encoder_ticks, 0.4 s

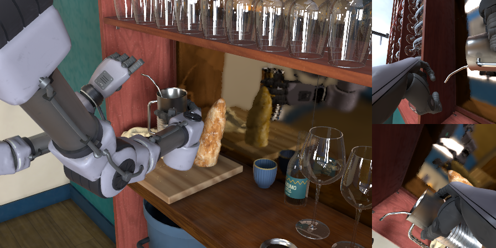R joints 30 -14 55 94 -28 -18, 687 77 1101, 32 95 4, 95 -32 6, 82, tips 15 0 125, 25 97 127, 5 96 126, -15 96 122, -38 93 108. L joints 12 -8 77 -28 36 -30, 649 182 1215, 96 23 14, -6 69 -72, 16, tips 15 -25 108, 23 -68 109, 5 -43 74, -11 -40 66, -27 -37 60. Torso joints 638. Base. Camera -154 -600 1486, 74 56 -37, 60 -80 0
2389,1889,2672,3120,1735,1845,82,15,0,125,25,97,127,5,96,126,-15,96,122,-38,93,108,2185,1954,2928,1728,2458,1710,16,15,-25,108,23,-68,109,5,-43,74,-11,-40,66,-27,-37,60,638,0,0,2048

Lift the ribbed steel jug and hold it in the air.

2482,1871,2537,3267,1788,1667,67,18,33,123,24,82,128,5,86,125,-14,90,123,-39,91,109,2234,1947,2831,1722,2503,1659,16,15,-24,109,23,-68,110,5,-44,75,-11,-40,65,-27,-37,59,638,0,0,2048
